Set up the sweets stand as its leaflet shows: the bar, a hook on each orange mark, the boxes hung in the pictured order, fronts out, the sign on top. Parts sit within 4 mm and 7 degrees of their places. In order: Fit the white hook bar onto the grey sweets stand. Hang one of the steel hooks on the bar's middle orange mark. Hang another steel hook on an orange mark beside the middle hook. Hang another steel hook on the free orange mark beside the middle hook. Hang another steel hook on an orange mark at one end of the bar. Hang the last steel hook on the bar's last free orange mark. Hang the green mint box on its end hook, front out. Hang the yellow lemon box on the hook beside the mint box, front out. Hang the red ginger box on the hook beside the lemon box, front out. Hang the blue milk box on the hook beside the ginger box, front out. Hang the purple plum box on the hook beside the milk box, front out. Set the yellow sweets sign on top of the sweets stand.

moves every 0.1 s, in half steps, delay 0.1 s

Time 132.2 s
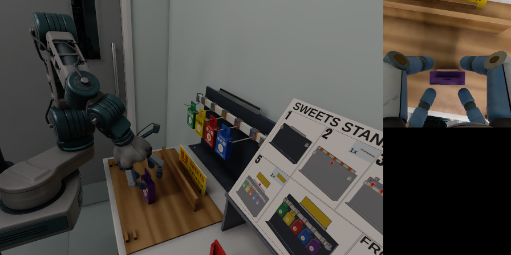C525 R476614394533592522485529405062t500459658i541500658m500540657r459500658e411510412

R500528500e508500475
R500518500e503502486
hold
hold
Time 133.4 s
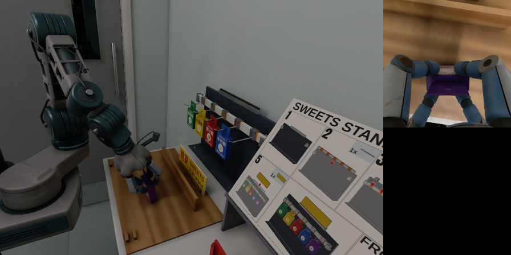C525 R476619394534592522485528405038t500472656i527500656m500529656r472500656e412510409

hold
hold
R500476500
R502452500e469498516
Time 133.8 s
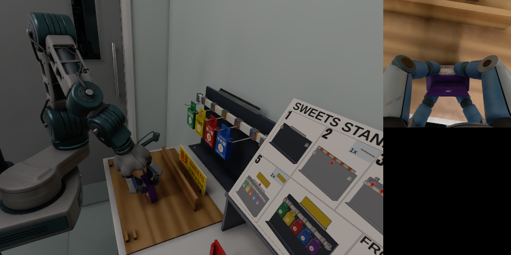C525 R476617394534592522485528405037t500472656i527500656m500529656r472500656e411510410

R510440499500502500500e469498516
R524440498
R552446496502504498500
R576452494502504496500
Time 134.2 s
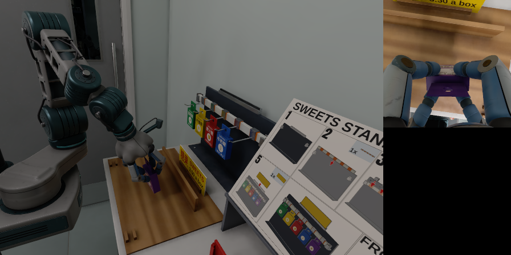C525 R481605393534591521483529406037t500472656i527500656m500528656r472500656e408510412

R590454493502506496500
R596456493502506498500
R598456493500506502500
R598456493498508504500
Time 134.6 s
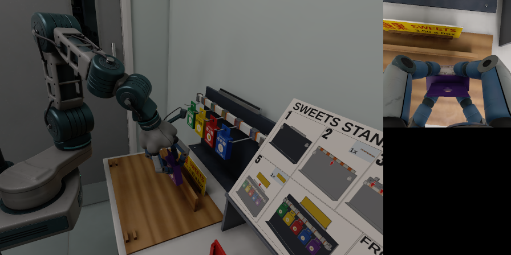C525 R501595392535591520479529407037t500472656i527500656m500528656r472500656e419510407

R598456493496508506500
R598456493497506510500
R594458493495506510500
R586464494495506510500
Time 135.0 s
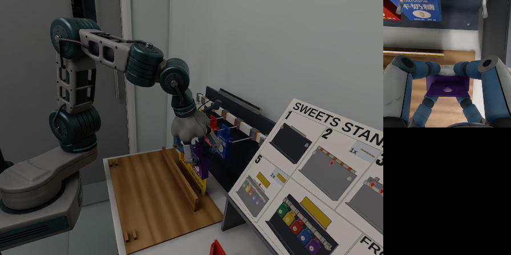C525 R522586390529595515472524407037t500472656i527500656m500528656r472500656e437513400

R566470497495504508500
R548478496496502506500
R526488498498502502500
hold
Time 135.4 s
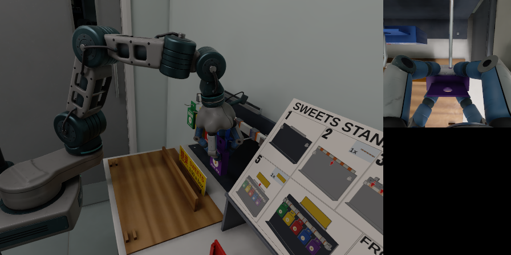C525 R532581389523596512469519407037t500472656i527500656m500528656r472500656e448515397

hold
hold
R514500505
R527500510
